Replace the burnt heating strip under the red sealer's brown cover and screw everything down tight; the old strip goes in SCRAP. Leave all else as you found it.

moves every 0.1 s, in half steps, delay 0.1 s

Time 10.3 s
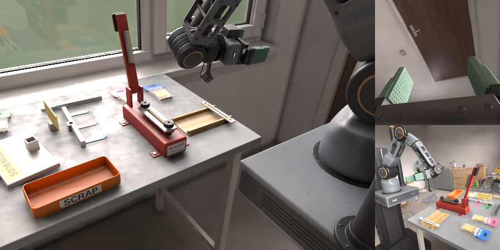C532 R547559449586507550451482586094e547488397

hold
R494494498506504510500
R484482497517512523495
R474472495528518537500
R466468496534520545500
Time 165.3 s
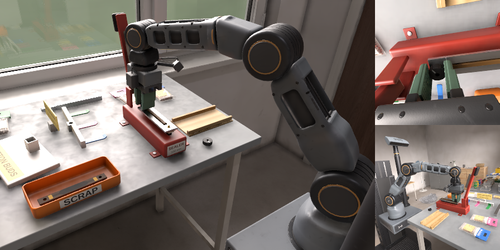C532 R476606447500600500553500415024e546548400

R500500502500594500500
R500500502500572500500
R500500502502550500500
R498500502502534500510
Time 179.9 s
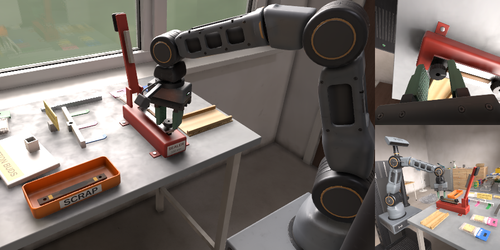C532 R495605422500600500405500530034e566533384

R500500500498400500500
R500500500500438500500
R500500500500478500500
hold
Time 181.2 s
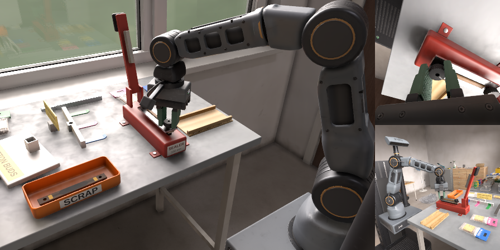C532 R495605422500600500407500536023e566533384

R502500500500612498500
R502500500500612498500
R502500500500610498500
R502500500500610500500
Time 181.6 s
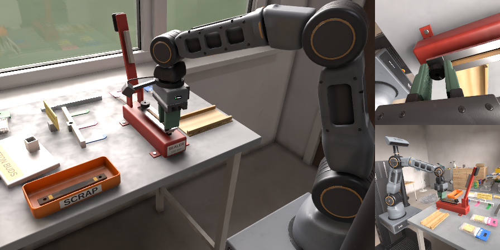C532 R495605422500600500464500593023e566533384

R502500500500612500500
R502500502500612498500
R502500502500610498500
R502500502500610498500
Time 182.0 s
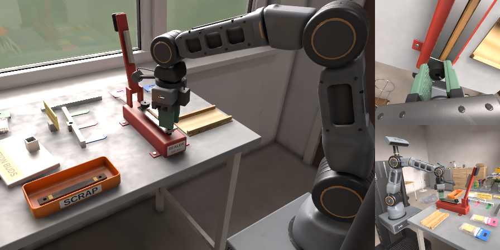C532 R495605422499600500545500590023e566533384

R502500502502610498500
R502500502502610498500
R502500502500610498500
R502500502500610498500
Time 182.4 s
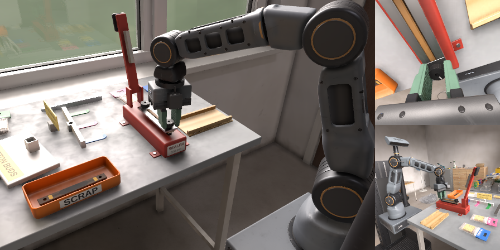C532 R495605422499600500596501528023e566533384

R502500502500612498500
R502500502500610498500
R502500502500610498500
R502500502500610498500
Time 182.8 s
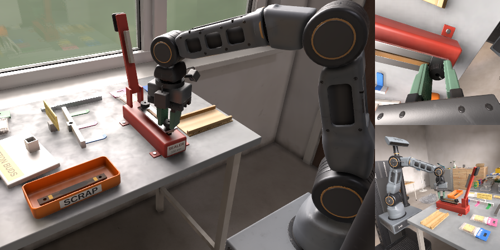C532 R495605422499600500585501447023e566533384

R502500502500610498500
R502500502500610498500
R502500502500610498500
R502500500500600498511
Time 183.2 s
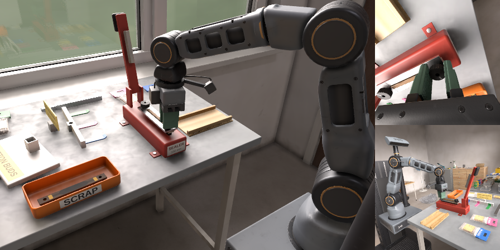C532 R495605422499600500518501402023e566533384

R502500500500562498500
R502500500500524498500
hold
hold
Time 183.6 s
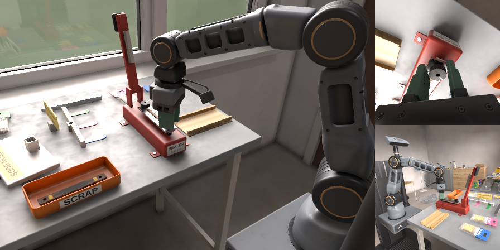C532 R495605422500600500470500405034e566533384

hold
hold
R500500500500454500500
R500500502498408500500
R500500500498392500500
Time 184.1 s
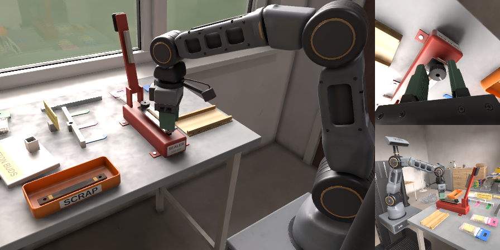C532 R495605422500600500493500400034e566533384

R500500500500390502500
R500500500500390502500
R500500500500390500500
R500500500500390500500
